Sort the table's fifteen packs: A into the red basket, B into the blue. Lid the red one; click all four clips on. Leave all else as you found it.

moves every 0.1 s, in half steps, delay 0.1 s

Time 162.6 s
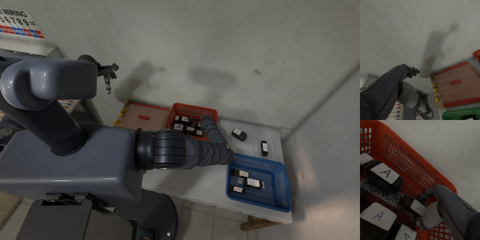C554 R549750420500600499522501598037t515515625i523568625m506566626r490543555l478541551e553665325 L417652418500600500500500400096t515512623i521394624m504394625r487393622l472396602e347636369

R495440497500498500500t500484500i500522500m500524499r500498507l501498506
R490426492500494500500t500491500m500514500r500500504l500499504
R476420480498486500500t500498500i500506500r500500502l500500503
R457420470496478501500r500500502l500500502
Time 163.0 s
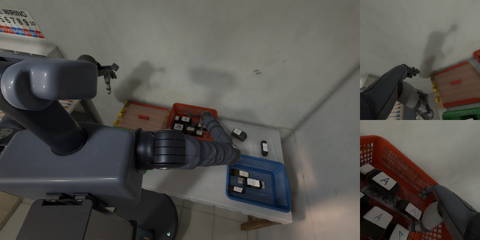C554 R548738419501600499520500598078t515499624i523592626m507592625r490541562l478540556e559660322 L417652418500600500500500400096t515512623i521394624m504394625r487393622l472396602e347636369

R438434457494472501500
R426452447494470501500r500500502
R417470441494468501500r500500502l501500501
R415482440494466501500
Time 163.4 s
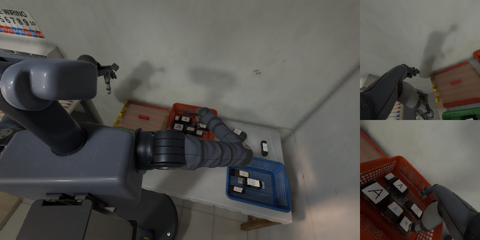C554 R536724411501600497501503600079t515500625i524593626m507593626r490541564l478540558e567651317 L417652418500600500500500400096t515512623i521394624m504394625r487393622l472396602e347636369

R413492440494464501500r500499501
R413496440494464501500l500499501
R415498441494464499500
R417500441494464499500
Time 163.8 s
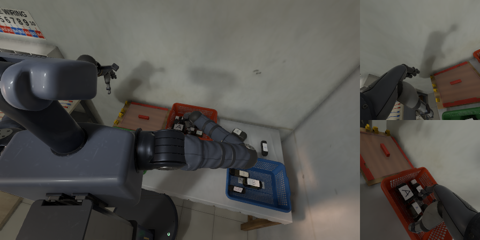C554 R518721398502600494476507597079t515500625i524593626m507593626r490540566l479539559e568649314 L417652418500600500500500400096t515512623i521394624m504394625r487393622l472396602e347636369

R417500441496462499500
R419500443496464499500
R419500443496464499500
R419500443496464499500e483520518
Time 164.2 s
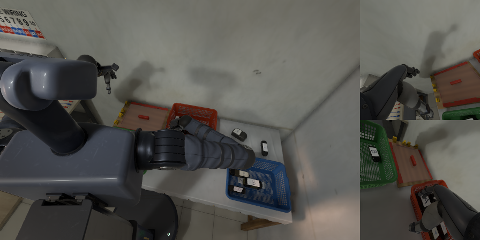C554 R500721385506599491451511586079t515500625i524593626m507593626r490540566l479539560e567651315 L417652418500600500500500400096t515512623i521394624m504394625r487393622l472396602e347636369

R417500443496464499500
R417500441495464497500
R415500440495464497500
R415500440495464497500
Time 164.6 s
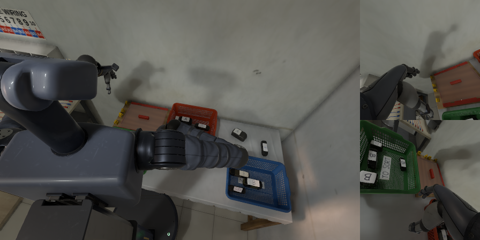C554 R483721372511599491430514570079t515500625i524593626m507593626r490540566l479539560e562657318 L417652418500600500500500400096t515512623i521394624m504394625r487393622l472396602e347636369

R412500438497464496500
R412500438497466496500
R414504438497468496500
R417512441497470496500
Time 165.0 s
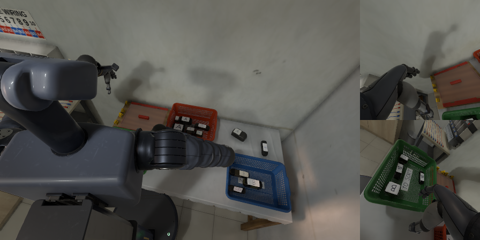C554 R464721359516598492414518548079t515500625i524593626m507593626r490540566l479539560e552667323 L417652418500600500500500400096t515512623i521394624m504394625r487393622l472396602e347636369

R426524447497474496500
R438536457500478498500
R457544470500484500500
R476546480498492500500
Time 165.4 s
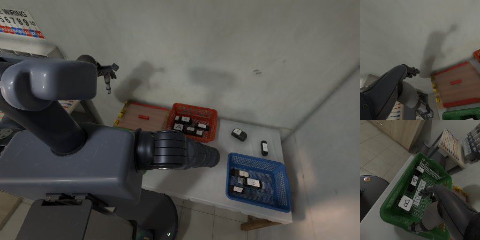C554 R448726348520598494407521530079t515500625i524593626m507593626r490540566l479539560e539676326 L417652418500600500500500400096t515512623i521394624m504394625r487393622l472396602e347636369

R490542490500496500500
R495532495
R498518498500500500500
hold
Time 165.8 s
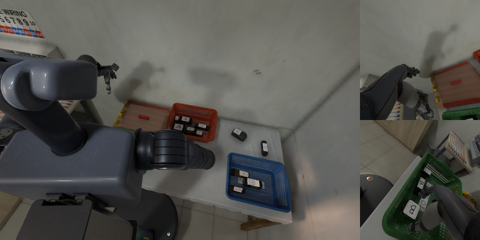C554 R445735345521598495406521526079t515500625i524593626m507593626r490540566l479539560e535679324 L417652418500600500500500400096t515512623i521394624m504394625r487393622l472396602e347636369

hold
hold
hold
R502502502494502501500t500501500m500499500
R502508502487502505500t501507501i500497501m500497500r500500499l500501499
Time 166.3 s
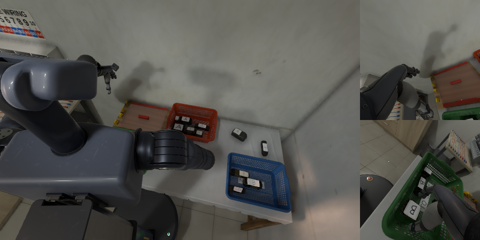C554 R445735345521598495406521526079t515500625i524593626m507593626r490540566l479539560e535679324 L417652418500600500500500400096t515512623i521394624m504394625r487393622l472396602e347636369

R503512504481504506500t500501500i500499500m500499500r500500501
R503512504481504506500t500507500i500497500m500497499r500500499
R503510505480504504500t500500499m500499499r500500501l500500501
R501510504482504504500t500504500i500499500m500496500r500500499l501500500
